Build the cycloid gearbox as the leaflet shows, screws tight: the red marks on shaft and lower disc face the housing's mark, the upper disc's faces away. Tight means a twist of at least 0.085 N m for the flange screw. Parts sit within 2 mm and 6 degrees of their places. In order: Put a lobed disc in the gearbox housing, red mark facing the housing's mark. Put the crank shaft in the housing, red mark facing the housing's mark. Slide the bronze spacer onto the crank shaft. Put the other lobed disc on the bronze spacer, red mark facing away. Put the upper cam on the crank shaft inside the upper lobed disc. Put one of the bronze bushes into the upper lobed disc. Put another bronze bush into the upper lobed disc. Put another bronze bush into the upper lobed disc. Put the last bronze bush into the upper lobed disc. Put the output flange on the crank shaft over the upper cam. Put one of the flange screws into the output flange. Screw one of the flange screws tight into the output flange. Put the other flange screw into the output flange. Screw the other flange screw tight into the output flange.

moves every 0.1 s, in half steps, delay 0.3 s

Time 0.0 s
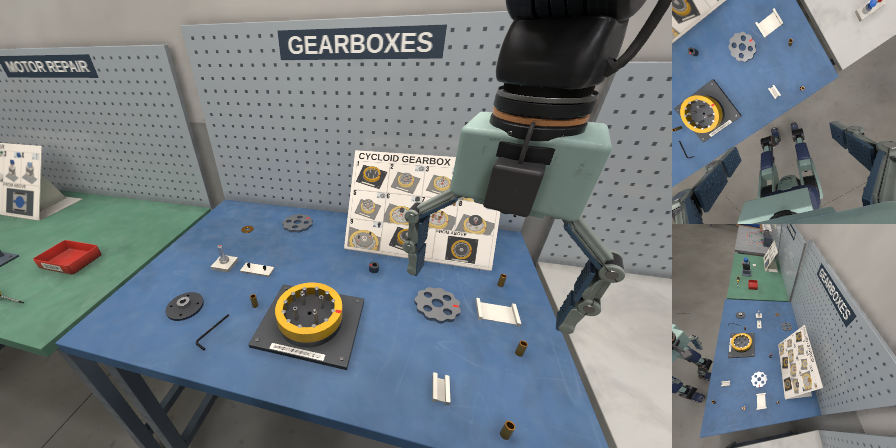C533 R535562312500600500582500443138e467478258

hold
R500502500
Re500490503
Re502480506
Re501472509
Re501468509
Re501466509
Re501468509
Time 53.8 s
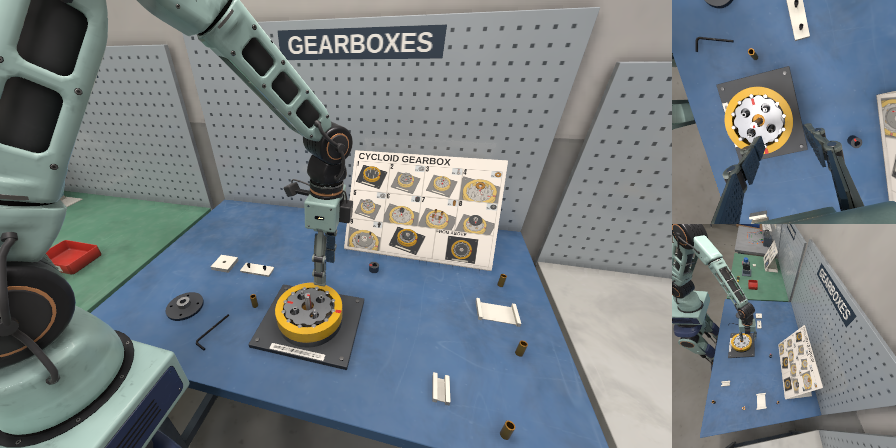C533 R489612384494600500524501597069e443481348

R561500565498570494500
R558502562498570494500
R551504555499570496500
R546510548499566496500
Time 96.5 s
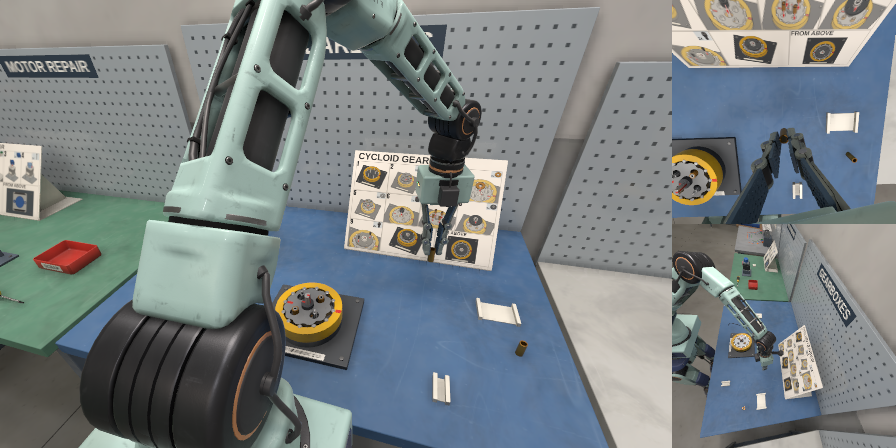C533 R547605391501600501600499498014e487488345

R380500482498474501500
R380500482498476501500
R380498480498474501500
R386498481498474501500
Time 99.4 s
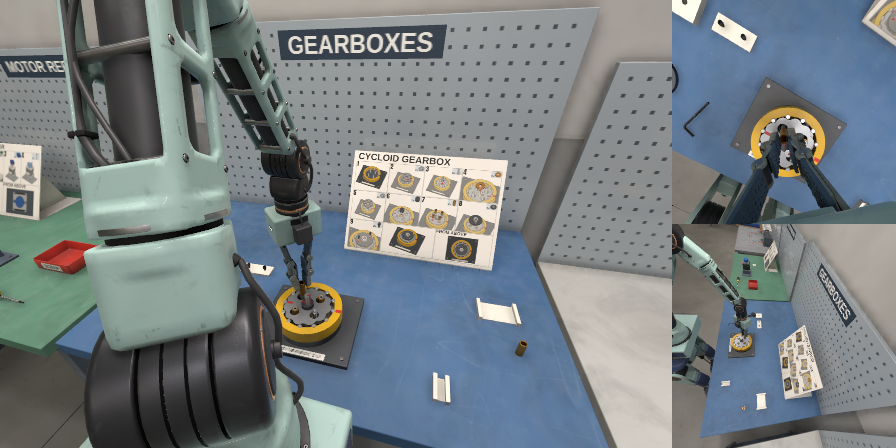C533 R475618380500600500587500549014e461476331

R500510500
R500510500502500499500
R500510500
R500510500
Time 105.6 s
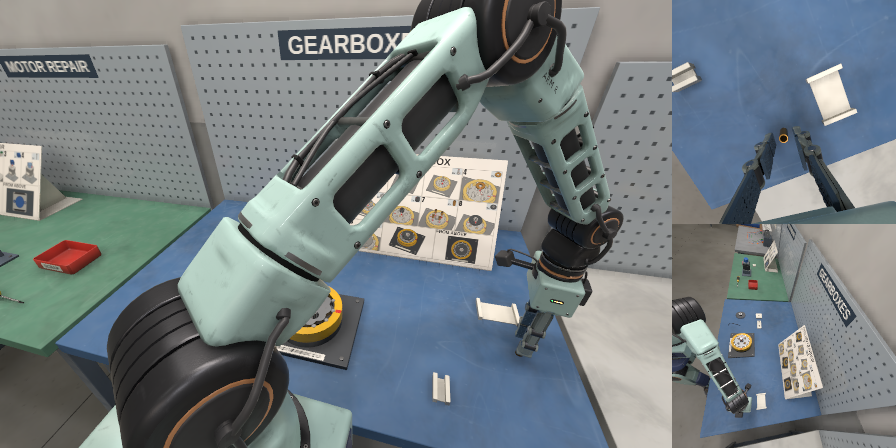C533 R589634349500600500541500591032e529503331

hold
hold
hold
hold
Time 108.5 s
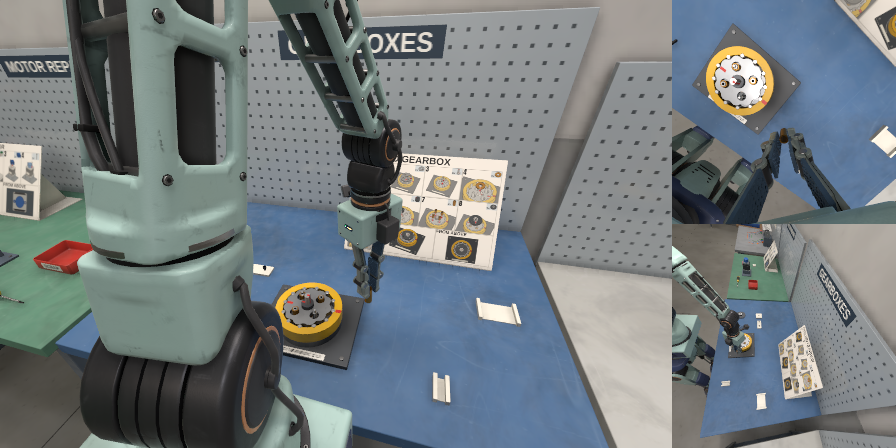C533 R507605362501600500579499561014e476469315

R441512507e479502508
R454520508501504502500e481504518
R472526505
R490530500
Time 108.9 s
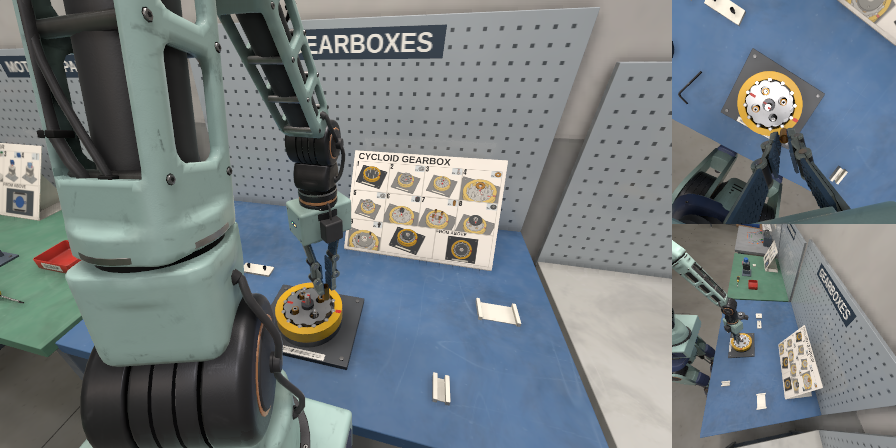C533 R488606366500600500587500549014e470468313

R500524500
R501516502
R500510500
R500506500
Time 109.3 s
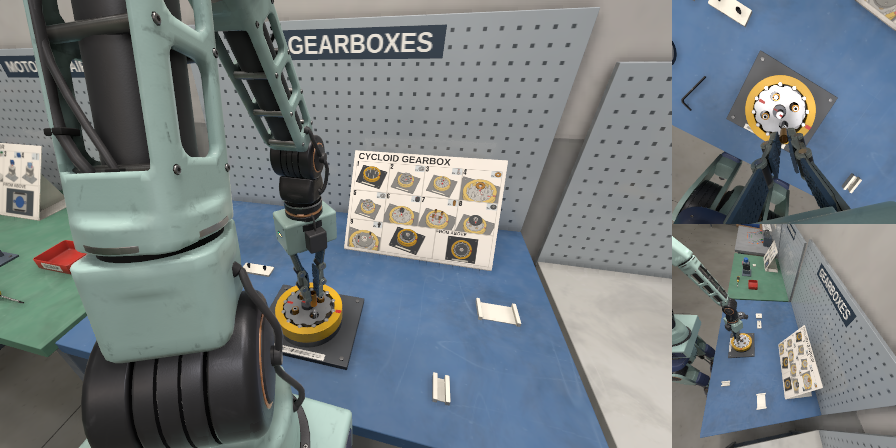C533 R482612366500600500587500549014e467470318

R500502500
hold
hold
R500502500
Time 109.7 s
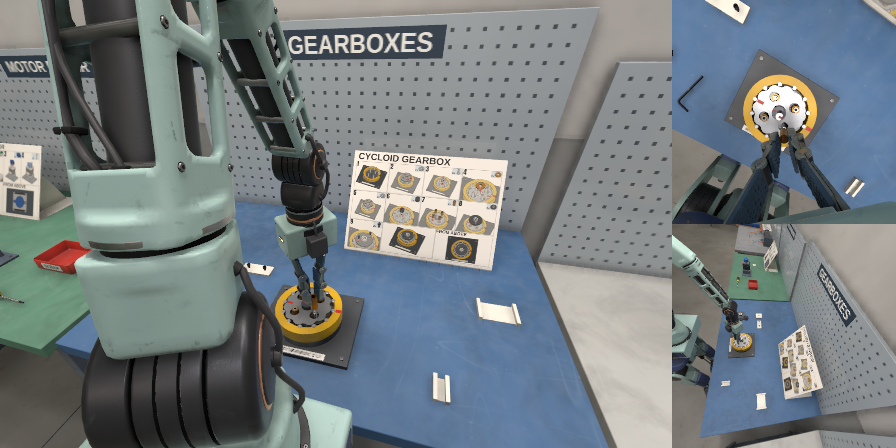C533 R482614366500600501587500549014e468471320

R500506500
R500510500
R500512500
R500512500
R501510502
R500510500
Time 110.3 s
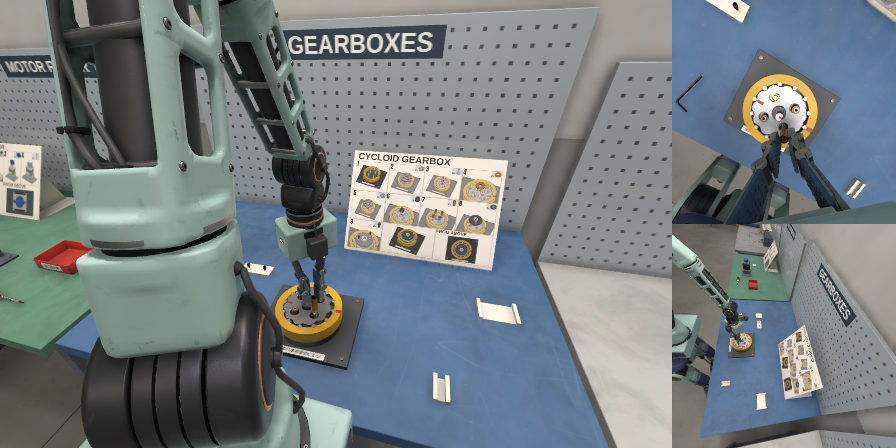C533 R482615366500600501587500549014e468471322

R500510500
R500510500
R500510500
R500512500
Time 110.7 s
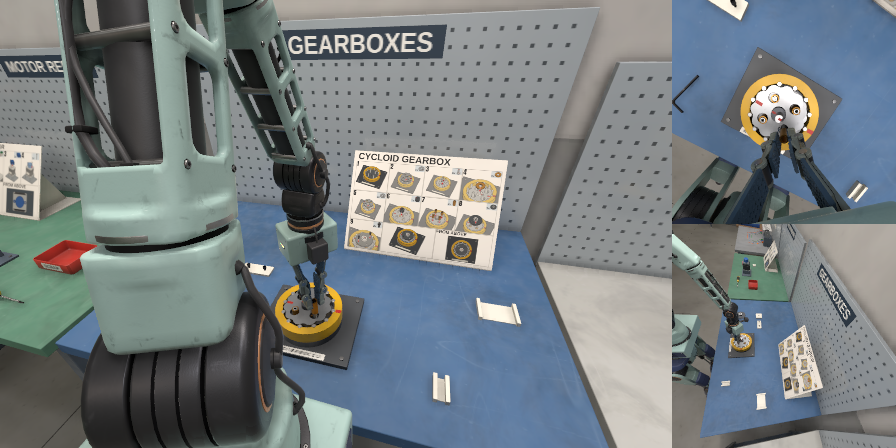C533 R482618367500600501587500549014e468472324

R500512500
R500510500
R500510500
R500510500
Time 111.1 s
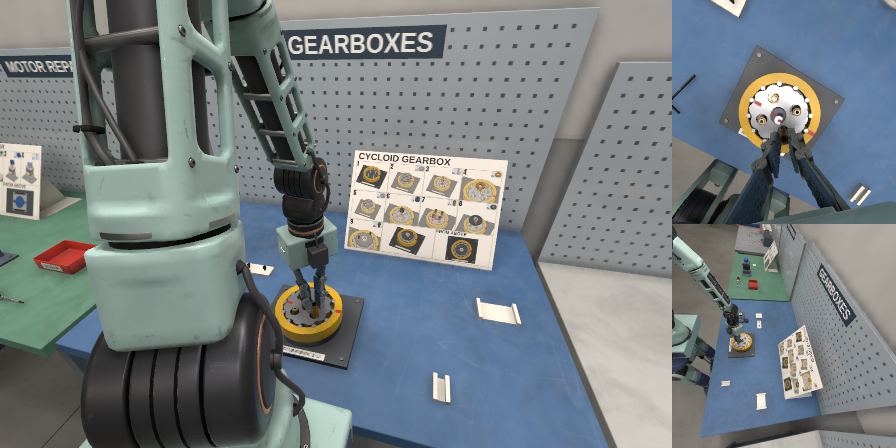C533 R482620367500600501587500549014e468473327

R500510500
R500510500
R500512500
R500510500
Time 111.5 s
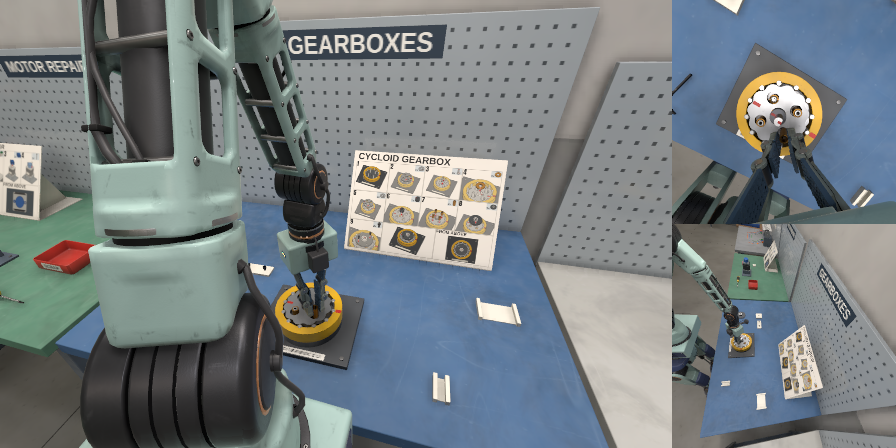C533 R482623367500600501587500549014e469474329

R500510500
R500508500
hold
hold
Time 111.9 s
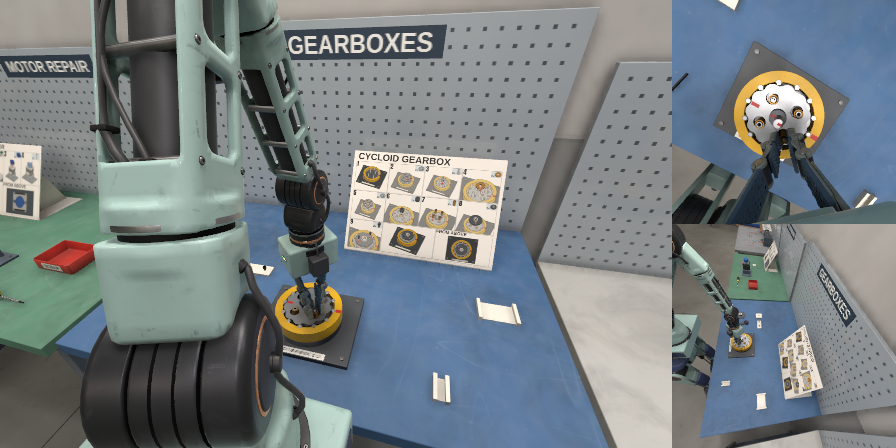C533 R482625367500600501587500549014e469476331

hold
R500500500500500500510
R500500500500500500509
hold
hold
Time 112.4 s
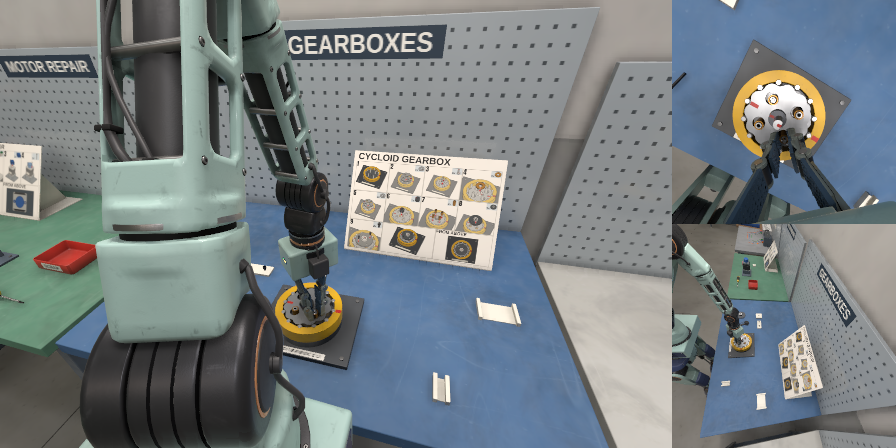C533 R482626367500600501587500549014e469476332

R500490500
R500474500
R500460500
R500452500
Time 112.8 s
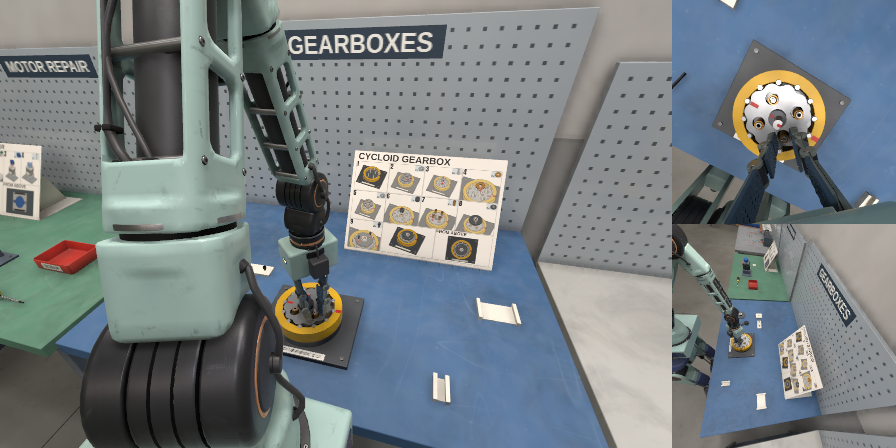C533 R482626367500600501587500549023e469476332

R482452506500500500523
R450458513
R419470521
R396486527
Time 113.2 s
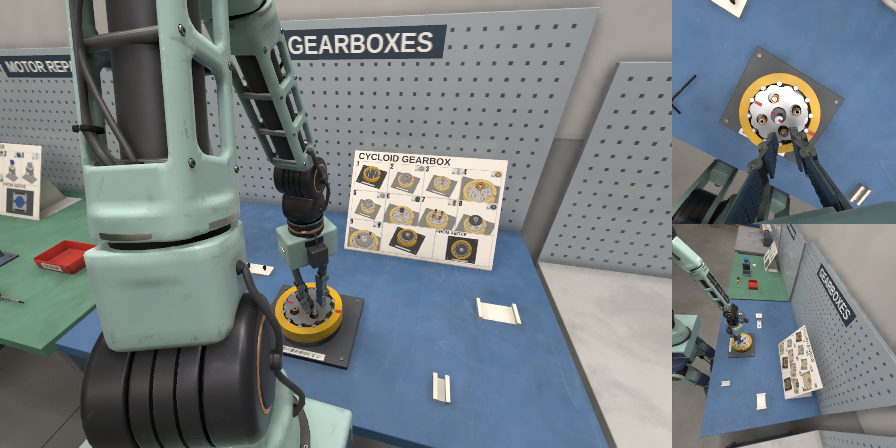C533 R482620367500600501587500549023e468472324

R382498530
R377502531
R377500531e444516518
R377500531500502503500
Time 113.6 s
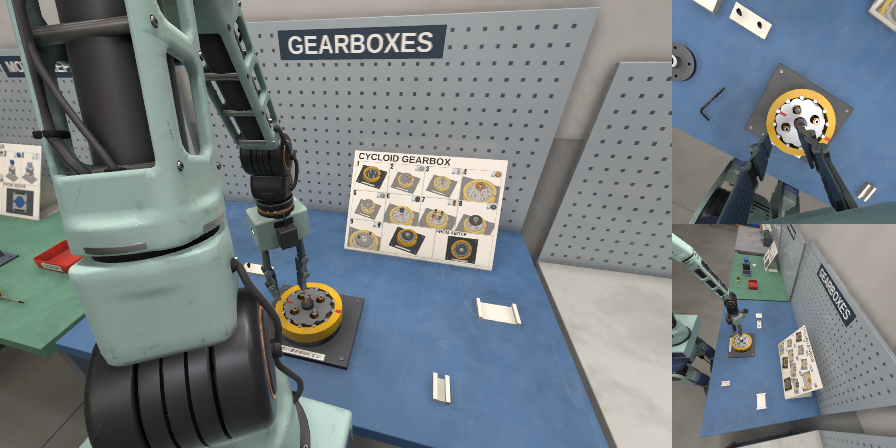C533 R470611370500600501587499549046e462470319

R377502531
R377502531
R377502531
R377502531
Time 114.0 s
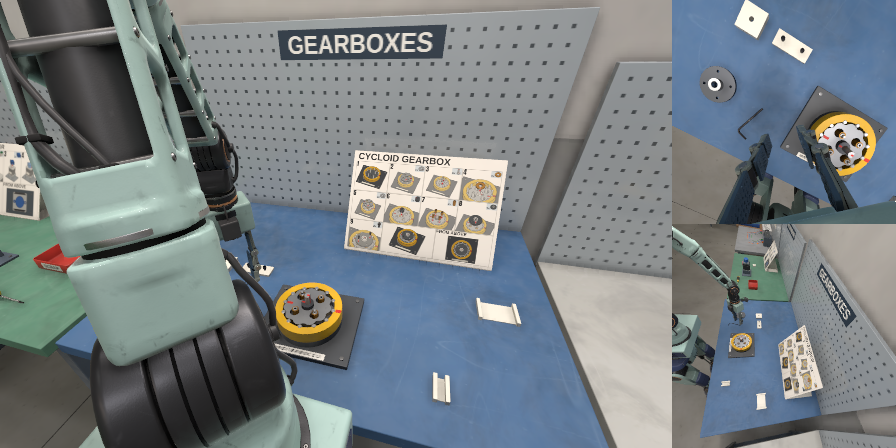C533 R443611377501600501587499549046e450474323

R389512527
R406528523
R434546517
R465560510
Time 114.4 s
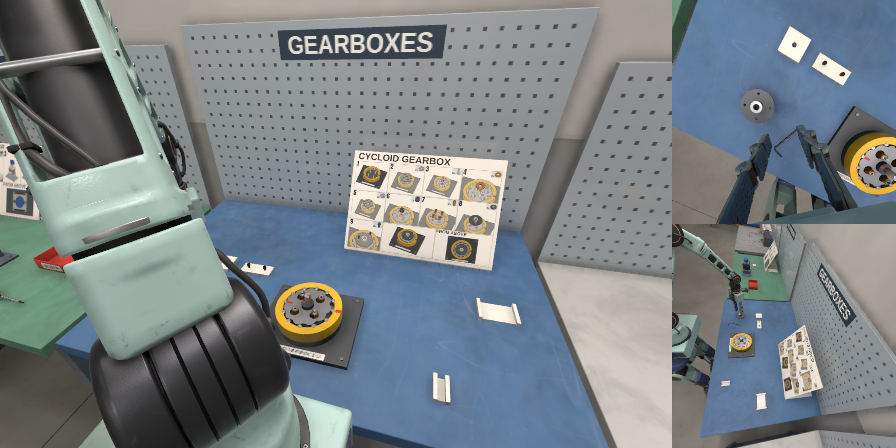C533 R413612385500600500588500548046e438480328

R490560503501500502500
R500548500
R503534500
R501520502
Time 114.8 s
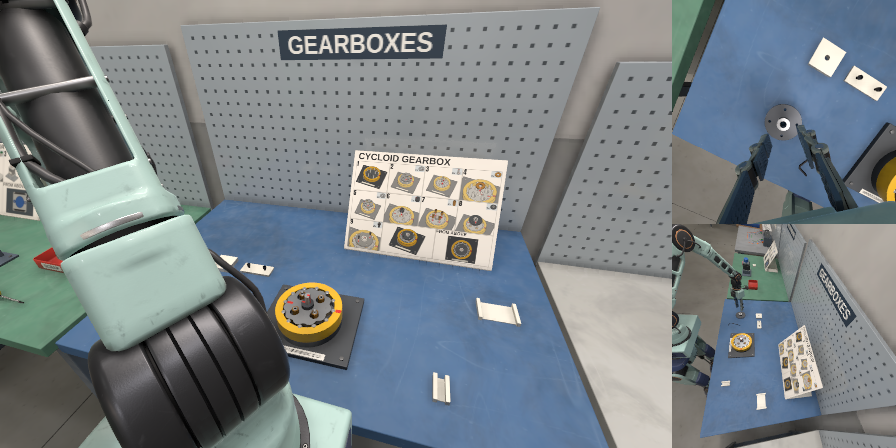C533 R398621389500600500588500548046e428489334

R500512500
R500508500
hold
hold
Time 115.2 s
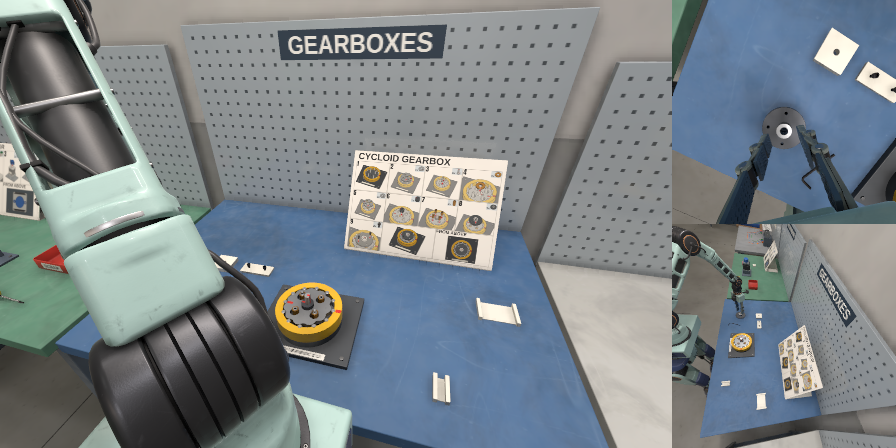C533 R398629389500600500588500548046e426493338

hold
R500514500
R500528500e486518508
R502532499
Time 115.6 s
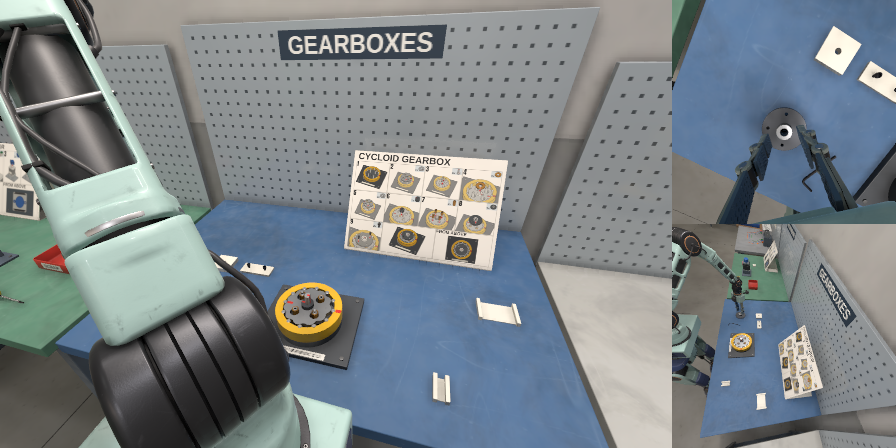C533 R398630389500600500588500548046e425494338

R500526500
R500520500
R500516500
hold
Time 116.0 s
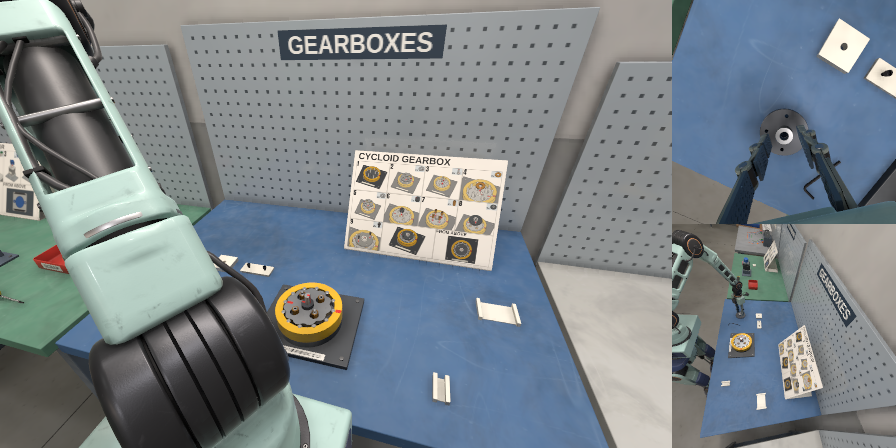C533 R398635389500600500588500548046e423496340

hold
hold
R500500500500500500471
hold
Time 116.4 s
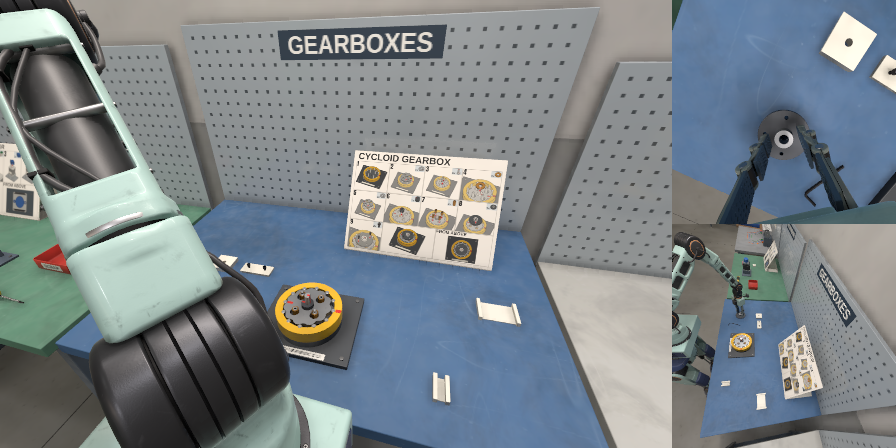C533 R398638389500600500588500548046e422498341

hold
hold
hold
hold
hold
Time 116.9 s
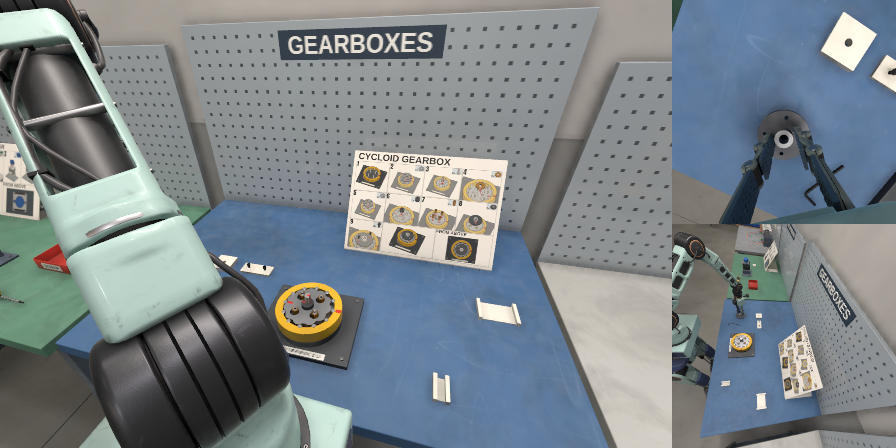C533 R398638389500600500588500548028e423498341

hold
R500488500
R500472500
R498454501
R500438500
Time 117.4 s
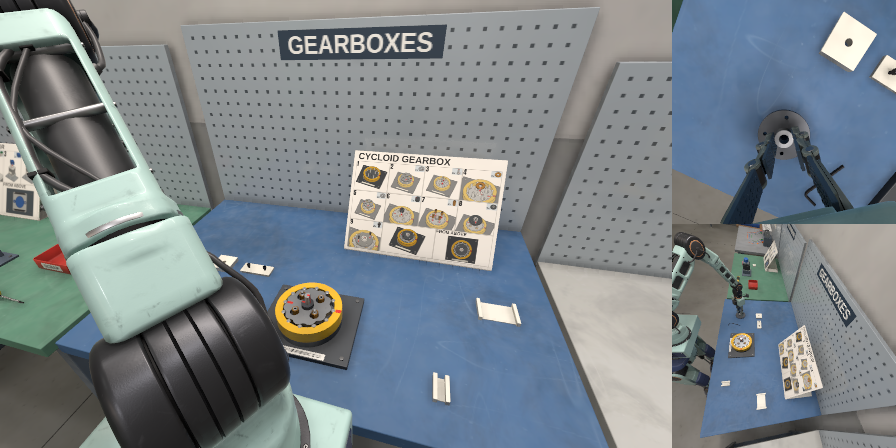C533 R398638389500600500588500548027e423498341

R503416500
R510398500
R541406493500496500500
R576428486499490498500
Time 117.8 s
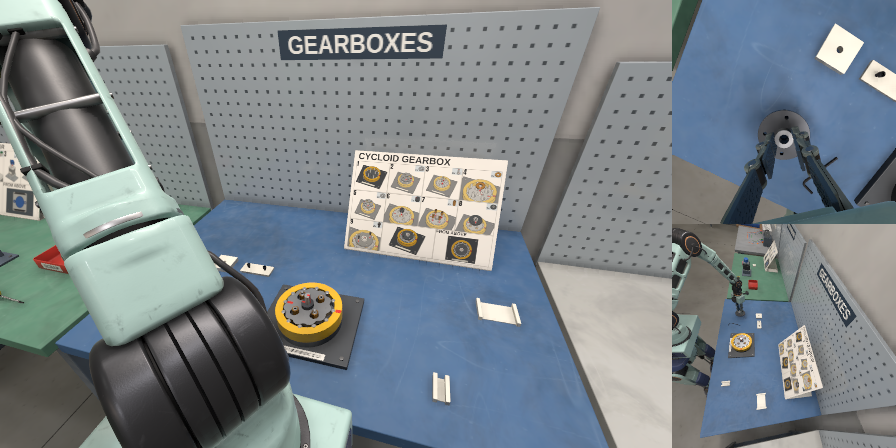C533 R398631389500600500588500548027e425493337

R603460483499484498500
R617486481499482498500
R620498479500482500500
R620498476499484498500
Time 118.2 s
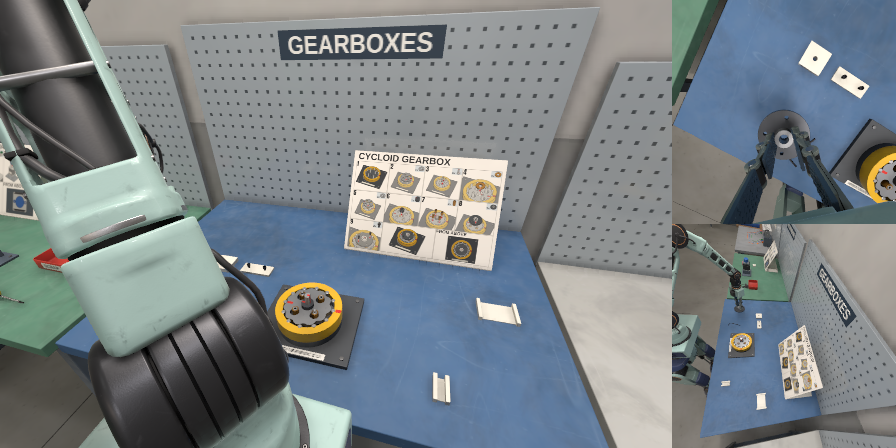C533 R404612388500600501587500550027e435481329

R621496478499484498500e549480483
R620496479499482498500e546484485
R619498477499482498500e547486486
R617498478499484498500e545490488
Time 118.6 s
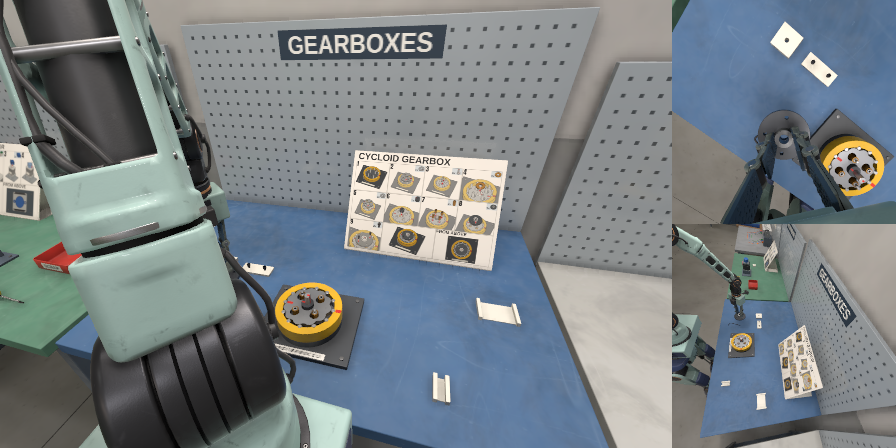C533 R433609382500600501578500562027e449475325

R607498481499484498500
R593498483499484498500
R574500487502488499500
R557504491502492499500
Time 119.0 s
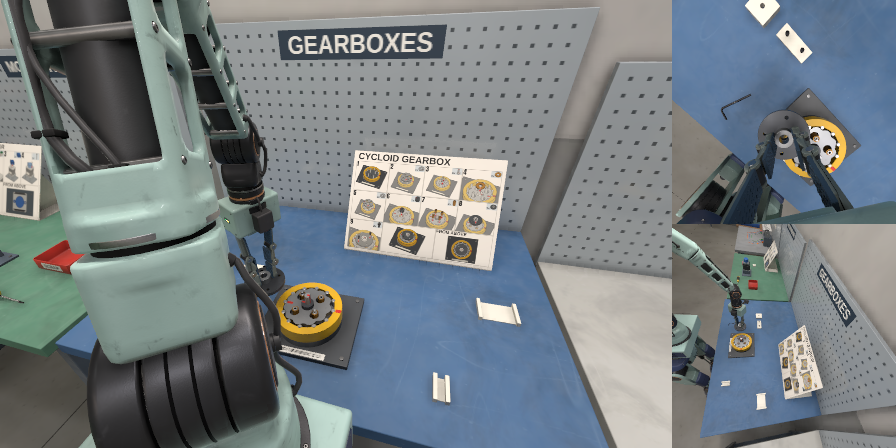C533 R459609377500600500570500572027e460471321

R537508493499496498500
R522514497
R510512500
R503510500
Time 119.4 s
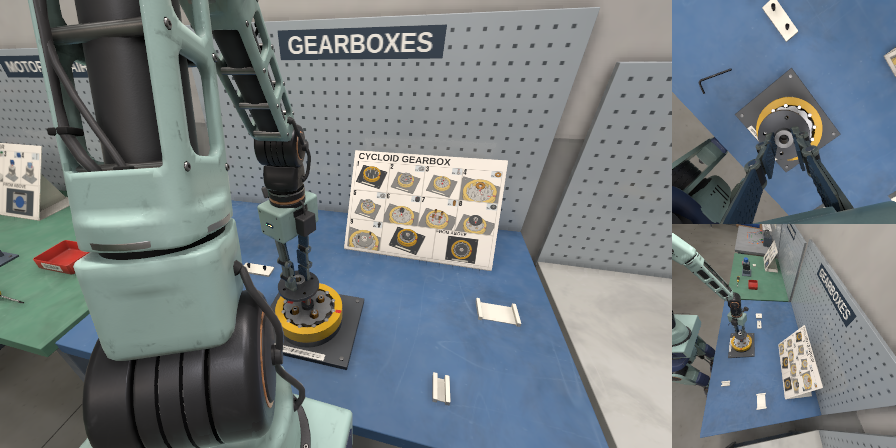C533 R474609374499600501563500578027e466471320

R500506500
R499504498
hold
hold
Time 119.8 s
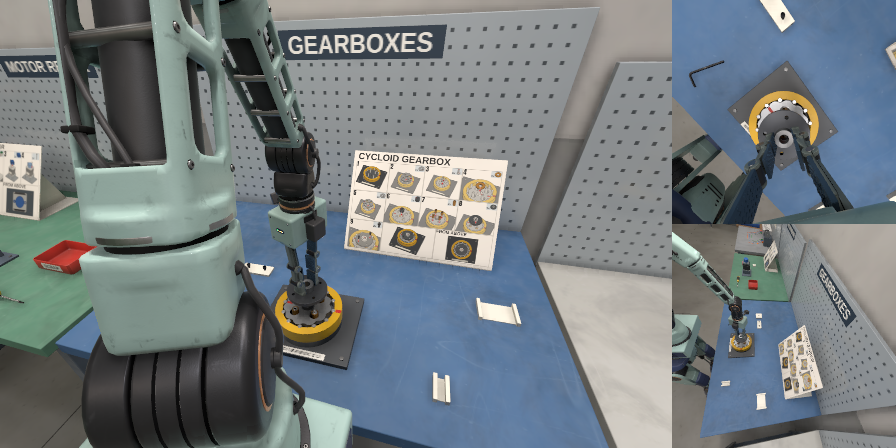C533 R479613374500600500562500578027e467472323

hold
R500500500
R500504500
R500508500
R500510500
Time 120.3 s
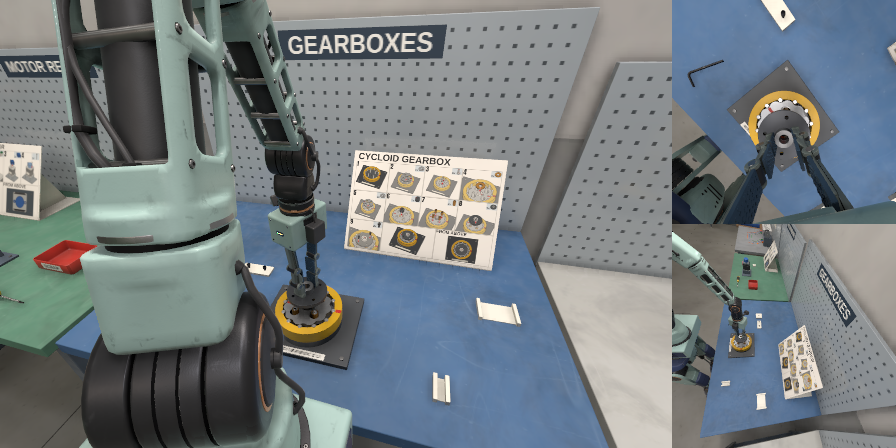C533 R479614373500600500562500578027e467472324

R500510500
R500508500
R500508500
R500508500
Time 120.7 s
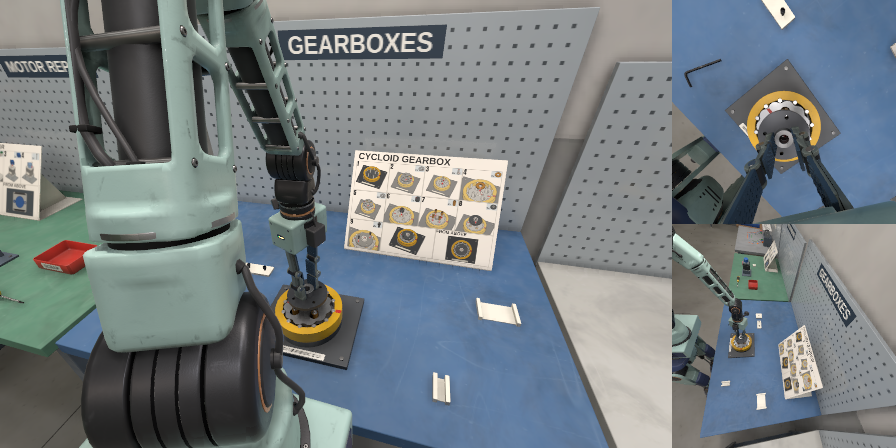C533 R479616373500600500562500578027e467473326

R499508498
R499508498
R500508500
R501508502
